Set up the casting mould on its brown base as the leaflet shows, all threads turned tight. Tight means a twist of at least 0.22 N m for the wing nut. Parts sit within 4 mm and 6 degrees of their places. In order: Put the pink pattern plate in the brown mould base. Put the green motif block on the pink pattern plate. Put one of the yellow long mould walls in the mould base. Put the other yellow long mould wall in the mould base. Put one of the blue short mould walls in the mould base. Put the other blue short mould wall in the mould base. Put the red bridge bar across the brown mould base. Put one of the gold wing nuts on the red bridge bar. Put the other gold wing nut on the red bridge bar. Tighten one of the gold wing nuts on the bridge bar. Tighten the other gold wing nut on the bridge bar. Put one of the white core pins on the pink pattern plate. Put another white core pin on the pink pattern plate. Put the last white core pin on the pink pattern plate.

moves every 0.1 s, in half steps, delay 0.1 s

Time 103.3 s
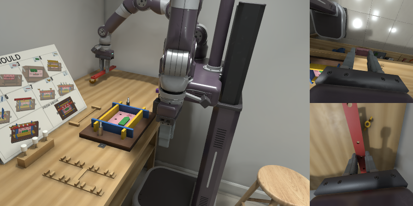C525 R435609574499600501404498528025e487505561 L515596393500600500468500405038e520475423

R533486396
R533486396498502498500
R533486396
R533486396 L502498502
R533486396
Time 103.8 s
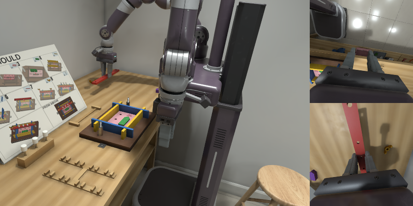C525 R443605545500600500404499529025e492497544 L516596393500600500468500405038e520475423

R533486396500500500500
R532486396
R532486398
R534486398498502498500
R533486396
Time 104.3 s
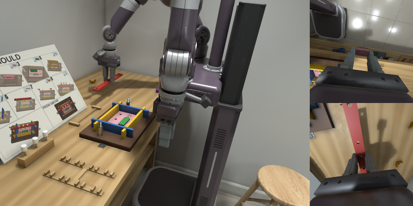C525 R452602517500600501404499530025e498493529 L516596393500600500468500405038e520475423

R532486396
R532486396498500500500
R532486396500500502500
R532486396500500502500
R530486397500500502500
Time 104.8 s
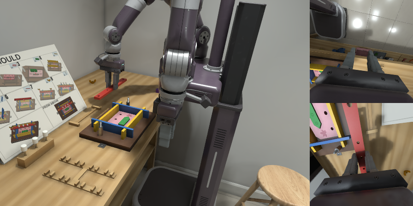C525 R460598488499600501405498530025e505494513 L516596393500600500468500405038e520475423

R529486395499502504500
R529488395499502504500
R529490401501500504500
R523506423
R517522447498500502500
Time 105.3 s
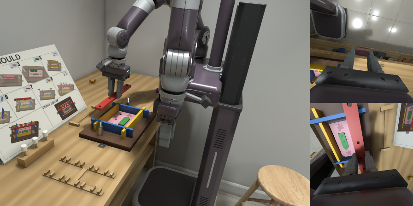C525 R468595461496600503405495531025e510499499 L516596393500600500468500405038e520474423

R509524475
R503518493
hold
hold
hold
